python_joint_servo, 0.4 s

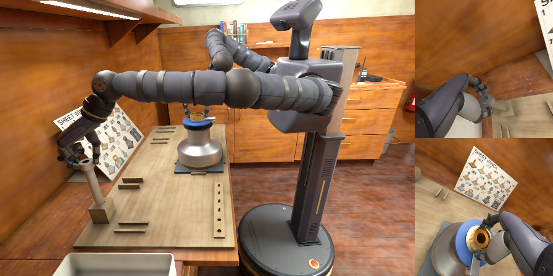R joints 122 4 -101 104 87 -92 118, 458 51 230, 0 0 -100, 93 -37 0, 51, tips 11 14 124, 25 80 126, 6 80 125, -10 41 57, -22 41 51. L joints 106 30 -111 43 91 -59 29, 767 353 218, 0 1 -100, -97 -25 0, 28, tips 15 -24 125, 24 -66 126, 7 -66 125, -10 -43 56, -22 -42 51. Torso joints 641. Base. Camera 454 867 510, -4 -90 -43, -100 6 -4
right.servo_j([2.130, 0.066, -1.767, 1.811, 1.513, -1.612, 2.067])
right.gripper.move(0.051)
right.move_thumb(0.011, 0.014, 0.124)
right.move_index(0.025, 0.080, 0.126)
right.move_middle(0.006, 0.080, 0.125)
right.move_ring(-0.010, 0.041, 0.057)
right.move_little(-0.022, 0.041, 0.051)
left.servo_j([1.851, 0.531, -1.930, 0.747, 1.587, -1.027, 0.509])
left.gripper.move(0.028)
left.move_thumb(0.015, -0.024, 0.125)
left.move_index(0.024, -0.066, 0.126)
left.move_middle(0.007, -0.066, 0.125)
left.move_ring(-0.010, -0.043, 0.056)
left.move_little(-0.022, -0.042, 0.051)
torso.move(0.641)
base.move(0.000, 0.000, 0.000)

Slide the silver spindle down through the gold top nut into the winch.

right.servo_j([2.135, 0.065, -1.763, 1.811, 1.523, -1.622, 2.081])
right.gripper.move(0.053)
right.move_thumb(0.011, 0.012, 0.124)
right.move_index(0.025, 0.082, 0.126)
right.move_middle(0.006, 0.082, 0.125)
right.move_little(-0.021, 0.041, 0.052)
left.servo_j([1.892, 0.510, -1.900, 0.703, 1.595, -1.090, 0.469])
left.gripper.move(0.013)
left.move_thumb(0.019, -0.056, 0.113)
left.move_index(0.021, -0.048, 0.120)
left.move_middle(0.006, -0.052, 0.120)
left.move_ring(-0.011, -0.043, 0.056)
